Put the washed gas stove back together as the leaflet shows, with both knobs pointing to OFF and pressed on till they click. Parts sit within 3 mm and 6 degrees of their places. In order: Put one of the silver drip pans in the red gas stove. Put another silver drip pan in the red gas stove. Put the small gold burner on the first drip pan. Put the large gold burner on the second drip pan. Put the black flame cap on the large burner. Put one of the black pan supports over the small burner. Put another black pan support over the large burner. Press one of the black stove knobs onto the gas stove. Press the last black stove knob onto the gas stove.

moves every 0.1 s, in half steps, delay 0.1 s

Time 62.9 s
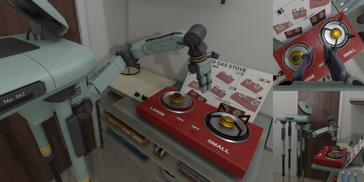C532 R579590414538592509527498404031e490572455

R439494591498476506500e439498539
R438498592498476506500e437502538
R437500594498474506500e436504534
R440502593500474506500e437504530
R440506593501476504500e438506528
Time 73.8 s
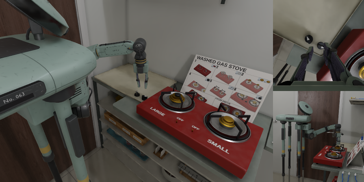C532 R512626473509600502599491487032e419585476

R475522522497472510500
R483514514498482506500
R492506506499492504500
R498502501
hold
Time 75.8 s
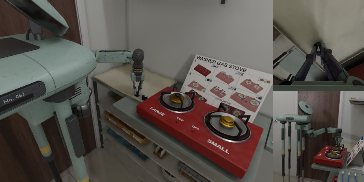C532 R506642478501600500599499514011e416590476

R500478500502500501500
R501450498505504497500
R507422491510510493500e495458488
R511406484516516488500e490452485
R519400470518520487500e498452485
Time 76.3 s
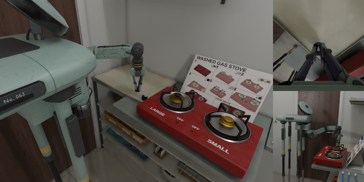C532 R507630477505600506599495509011e415585475

R527408456517522486500e510458488
R538422440514522487500e521462492
R546432426514520487500e531464494
R551450417510520486500e540470497
R552466413506522487500e544476498
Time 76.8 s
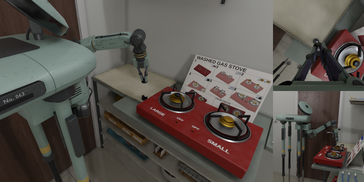C532 R516608461519596518598483488011e419574472

R554478407503522490500e564496508
R554488407500520492500e577512514
R556496406500520494500
R556500406497522495500
R555504403496522499500e595504496
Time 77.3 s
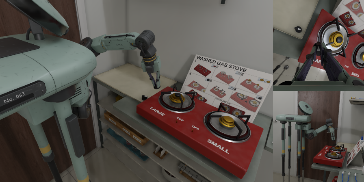C532 R531603436530594516592476468011e437571473

R554506405494522505500e608514494
R554508407494520507500
R554506407493520509500
R552506405494520513500
R554510405496522515500e602488448
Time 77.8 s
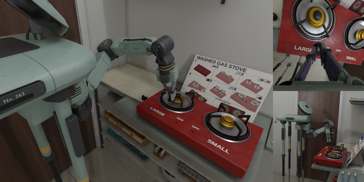C532 R546605410526596505585479452011e465571468

R554512405497522518500e601488438
R552514407498520520500e601496431
R552520407498520520500e601504423
R547526416501520519500e589510424
R532530439499516516500e565514442
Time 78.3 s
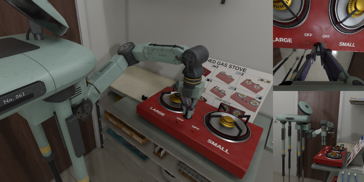C532 R560609384507600500576494436011e493570450

R518528466499510510500
R508518488501504504500
hold
hold
hold
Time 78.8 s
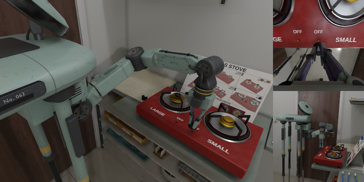C532 R564614377500600500572500431011e503572441

R510514509498500499500
R516528517
R513530514
R508524509498502499500
R503522503
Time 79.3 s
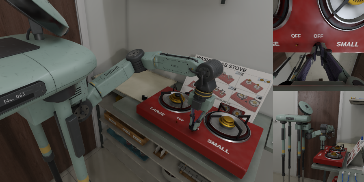C532 R566619380500600499572499431011e504575443

R501524502500500500500
R500526500e499506504
R500528500e499506504
R500528500
R502532501
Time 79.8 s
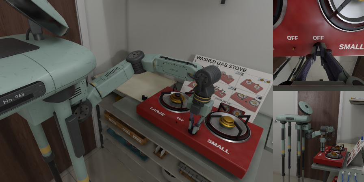C532 R567625380501600499572499430011e504578444

R501536502
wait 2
R502526501
R502514501
R501506502
R499498502
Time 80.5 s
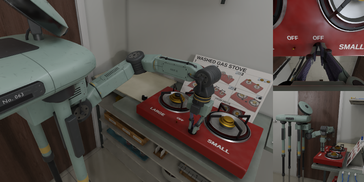C532 R567625380501600499572499430011e504578444

hold
R500496500
hold
hold
R502498501500500500517
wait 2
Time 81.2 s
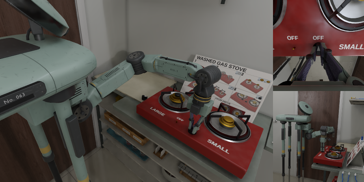C532 R567624380501600499572499430013e504579444

R498496499
R498478501500498500500e494484498
R496456507499494498504e487472501
R490438520499482489500e468464516
R481434536499468481500e448466535
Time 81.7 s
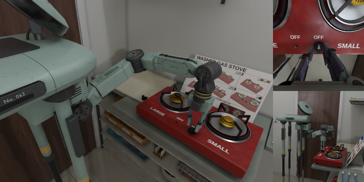C532 R566619381501600499573498432032e503575444

R469438558496458476500e436490556
R459450578495454476500e419500570
R453466592496452478500
R450480594497452480500
R448490595497452482500
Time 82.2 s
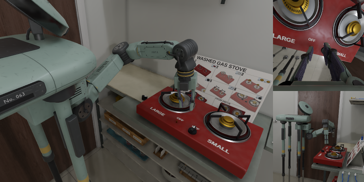C532 R557605398522597500591479464032e483571459

R448498595496454486500e399504546
R450506596496454491500e402506538
R448508595495452494500e406508529
R448512595494452498500e414512523
R448516593493454502500e422512517
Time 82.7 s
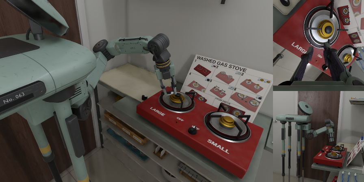C532 R543604424533594510594467508032e455573472

R446520595492454506500e425514514
R446524593491454510500e435514508
R449530591488452511500e442514506
R450538588485454515500e446502499
R451550582485452516500e452504499
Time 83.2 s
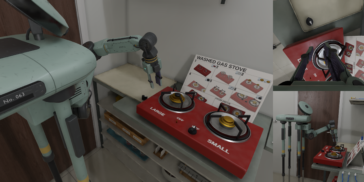C532 R529610449522597513582474550032e436578475

R458560573483452516500e468514501
R468568553483458516500e484522506
R477572537485464516500e496524507
R489556516490474512500
R497538503494482507500
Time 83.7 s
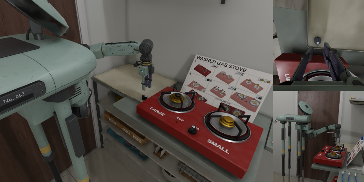C532 R518627467504600503557496582032e428582476

R500518500497492503500
hold
R500500500500500500500
hold
R501502498
R501512498500504500500
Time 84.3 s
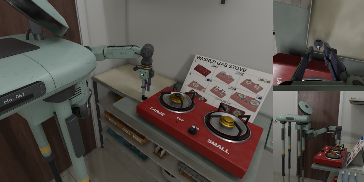C532 R518632467500600500550500587032e429584477

R501524498500506500500
R501534498500506500500
R501536498
R502532501500502500500e501510502
R500524500500502500468
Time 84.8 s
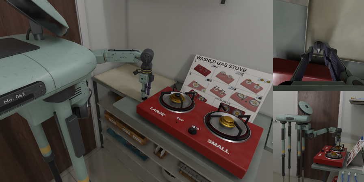C532 R518640467500600500553500585032e429588478

R500514500
R500506500
hold
hold
hold
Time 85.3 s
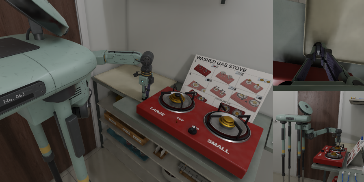C532 R518642467500600500554500584012e429589478

hold
hold
R500480500502496499500
R500456500503492497500
R503434497506484493500e493462490
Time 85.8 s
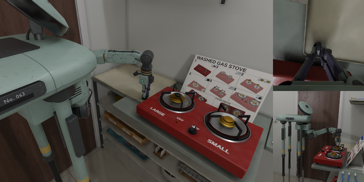C532 R518639467501600501552499585011e429588478

R507424491510474488500e490450485
R509418484510468486500e490448483
R513418477506466485500e495450482
R520424466504466485500e503452482
R525430455503468484500e517472490
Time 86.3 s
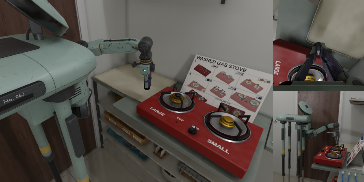C532 R521618463511599510527487596011e426576474

R531442444500468485500e534488499
R535454435496466486500e540484497
R540466426493466488500e554492499
R544476419491466489500e561494499
R545488417488466490500e570498497
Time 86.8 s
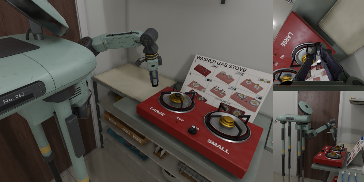C532 R530605445521597513494488599011e436570472

R543496417485466494500e572502496
R542504418484466497500e576498489
R542508418483466501500e587508488
R542510418484466506500e589504480
R542512420485466508500
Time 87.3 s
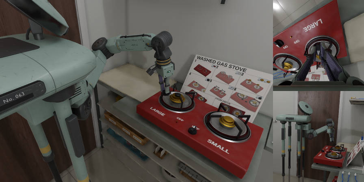C532 R542605422519598506462502593011e457570470

R539512422488466511500e585498466
R539514424490468514500e589512465
R538522428492468514500
R533528437494470515500
R522530454497476512500
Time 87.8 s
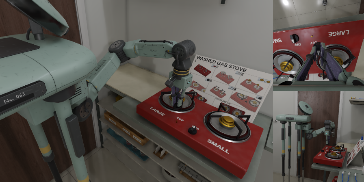C532 R552609402506600501435503576011e481570460

R512528474498484508500
R505516491499492504500
hold
hold
R491516493
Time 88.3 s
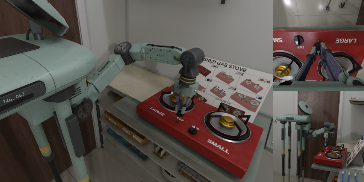C532 R555614397500600500428500569011e488570455

R484530485498500499500
R485530487
R491524493
R497522497
R499524498
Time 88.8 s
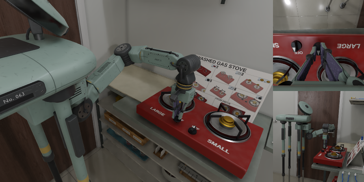C532 R552620394500600499427501569011e488573457

R500526500e499504504
R500528500
R500528500
R500536500500500500500
R500538500
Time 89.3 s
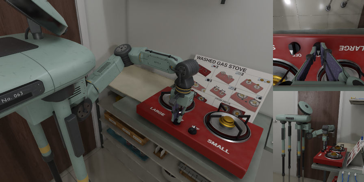C532 R552624394501600500427501569011e488574458

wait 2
R500526500
R500516500
R500506500
R498500499
R498498499
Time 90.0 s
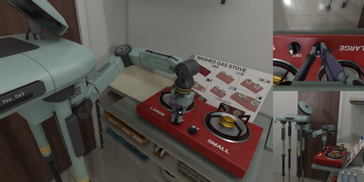C532 R552624394501600500428501569011e488575458

hold
hold
R500498500500500500517
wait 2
R498494499
R496476501
R494450500499500496540
R492432500501500484540
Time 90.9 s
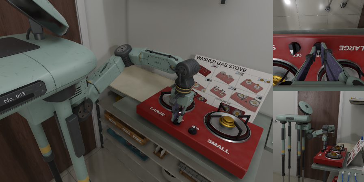C532 R552623394501600500428501569015e488574458

R490424499502500471539e466488515
R487420501502500465500e461492520
R487422501502500465500
R490438499502500471500
R492458498501500482500
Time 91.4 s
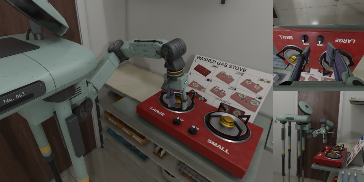C532 R549602394526597501430518569056e478569461

R496482501500500492500
R499496502
hold
hold
hold
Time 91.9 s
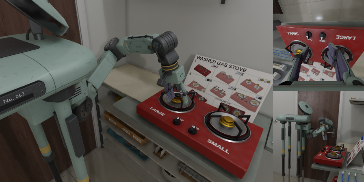C532 R548596394534594501432524569060e475567462

hold
hold
hold
hold
hold
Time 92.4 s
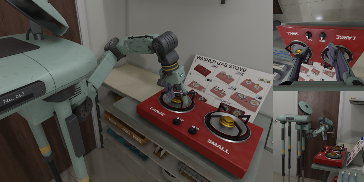C532 R548597394534594501432524569060e475568462

hold
hold
hold
hold
hold
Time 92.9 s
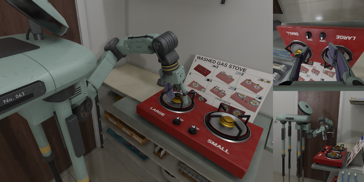C532 R548597394534594501432524569060e475568462

done
